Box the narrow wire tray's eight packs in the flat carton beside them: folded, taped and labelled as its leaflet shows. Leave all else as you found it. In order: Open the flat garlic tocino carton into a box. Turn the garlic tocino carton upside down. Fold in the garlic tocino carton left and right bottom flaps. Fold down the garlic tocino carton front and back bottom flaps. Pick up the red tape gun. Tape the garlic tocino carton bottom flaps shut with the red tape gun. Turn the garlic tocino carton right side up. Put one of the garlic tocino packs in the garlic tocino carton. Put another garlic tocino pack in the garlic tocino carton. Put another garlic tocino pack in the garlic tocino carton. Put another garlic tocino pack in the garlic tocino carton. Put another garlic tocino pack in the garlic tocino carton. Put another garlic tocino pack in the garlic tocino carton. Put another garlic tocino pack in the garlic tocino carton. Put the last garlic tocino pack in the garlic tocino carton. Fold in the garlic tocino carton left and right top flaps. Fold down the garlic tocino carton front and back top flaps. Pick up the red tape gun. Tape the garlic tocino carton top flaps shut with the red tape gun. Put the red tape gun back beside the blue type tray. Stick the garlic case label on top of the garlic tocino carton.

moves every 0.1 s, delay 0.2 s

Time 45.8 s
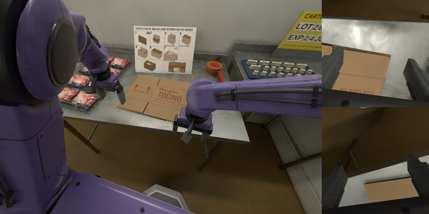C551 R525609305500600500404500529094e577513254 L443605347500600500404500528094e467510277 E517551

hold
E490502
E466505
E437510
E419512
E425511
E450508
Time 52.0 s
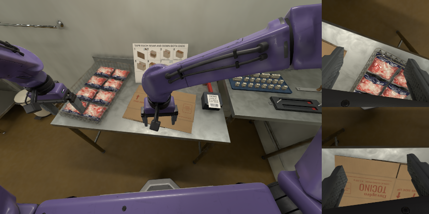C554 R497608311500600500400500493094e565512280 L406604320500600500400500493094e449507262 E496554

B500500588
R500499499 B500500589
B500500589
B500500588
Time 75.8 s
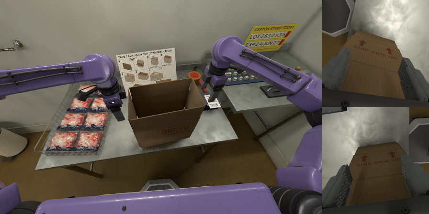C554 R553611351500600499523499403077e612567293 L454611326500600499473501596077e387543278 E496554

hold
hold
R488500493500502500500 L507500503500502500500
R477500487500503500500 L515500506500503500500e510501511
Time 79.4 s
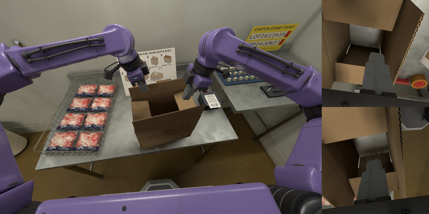C554 R523597333476597495522500402000e608563296 L481597344524597505478500598000e402543290 E496554

R486507453 L516508548
R493506474 L509507527
L502503509
hold
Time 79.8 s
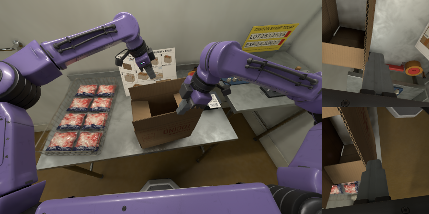C554 R515595313467594493522500402000e611562293 L489595364533594506479501598000e414548298 E496554

hold
hold
R500520505500497500500 L502520496501497500500
R499537511500495500500e498520505 L505536490501495500500e489511500
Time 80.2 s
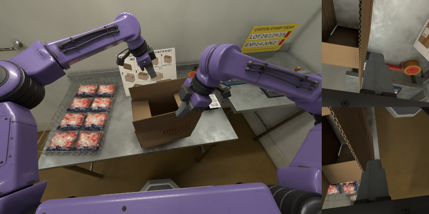C554 R515596312467594493522500402000e612562293 L489596366533594507478500598000e416548299 E496554

R494537520e493521510 L508537480500495500500e487509499
R490523527 L510522474e488504497
R486511531 L513511469
R485511531 L514510468
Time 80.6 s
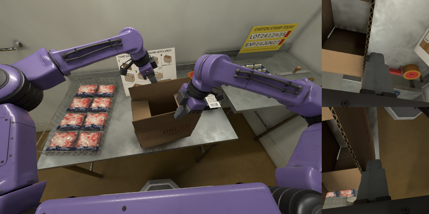C554 R514605316467594491526500403000e611567294 L491605362533594509474500597000e413551299 E496554

R485517528 L515517469
R487523526 L514524474
R490527522 L512529480
R492530516 L510531484
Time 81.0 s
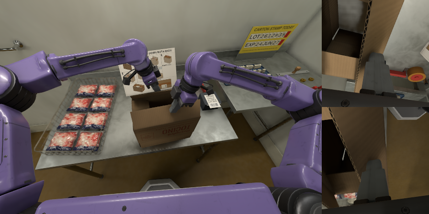C554 R510609326468594490526499404000e605569300 L495608353532594510473499596000e410549298 E496554

R494529513e495517504 L508530488e501505502
R495525510 L506526490e499511503
R496517507 L504518494
hold
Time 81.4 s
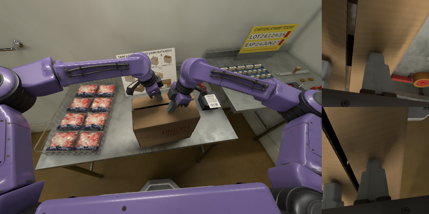C554 R508616331468594491526500403000e602572302 L497616348532594510473499596000e410550298 E496554

R499504503 L502505498
L502503498
hold
hold
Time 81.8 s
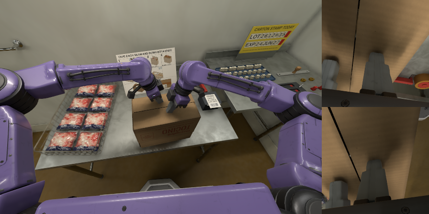C554 R507620332468594491526500404000e602575303 L497619347533594510473499596000e409552299 E496554

R507477493 L495482508
R516453487 L488460514499500500510
R532434487499502500500e523470480 L476443514500500501507e489480488
R546435493497506498510e526473475 L467441502499500503540e482478483
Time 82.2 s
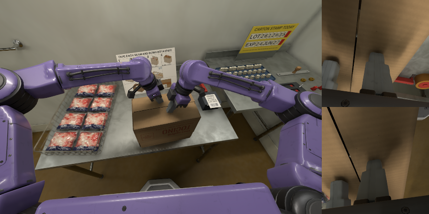C554 R508617331467594491526500404000e602574302 L497617347533594509473500596000e409552298 E496554

R559451500492516495500e529479470 L458452482498500510540e480474478
R568471503487526492509e529485467 L453467464495500518540e484469476
R574490505483534490500e528491466 L452483451493500525540e491467476
R576501504482538488508e526494466 L456492449492500527539
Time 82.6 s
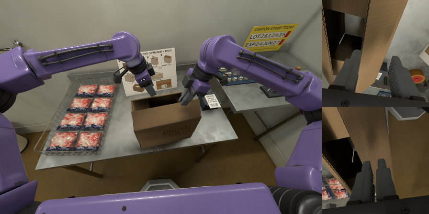C554 R523598329469594490517495401019e610565295 L486600346528596508473500596056e405545293 E496554

R575509503481539487500e522498469 L469497462494500521500
R573514501480539486509e518501473
R571518500479538486500e516504475
R570521500479538485508e513505479
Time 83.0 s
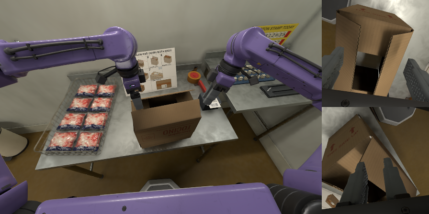C554 R547598331475595483474476407036e618563284 L473597332503600501473500596094e402535286 E496554

R569524500479538485500
R569525499479538484509
R569526497480538484500 L500500499
R568525497481537483506
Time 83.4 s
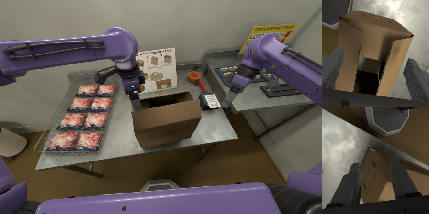C554 R570606331480593470434464434053e623565276 L472597331500600500473500596094e402534285 E496554

R567526497481537483500
R566526497482537482500
R566526497482538482500
R566525497483538481500e499504503
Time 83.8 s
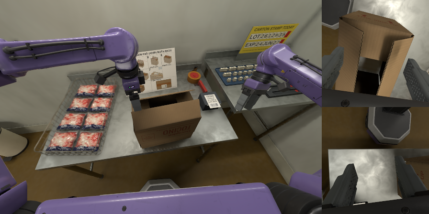C554 R592614330481589458408469476059e625566273 L472597331500600500473500596094e402534285 E496554

R565525497484538481500e498506506
R561524497485536481500
R543517497489526486500
R524509498
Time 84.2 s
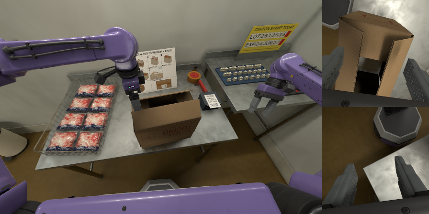C554 R613622330479584449403488522059e625567274 L472597331500600500473500596094e402534285 E496554

hold
hold
hold
hold
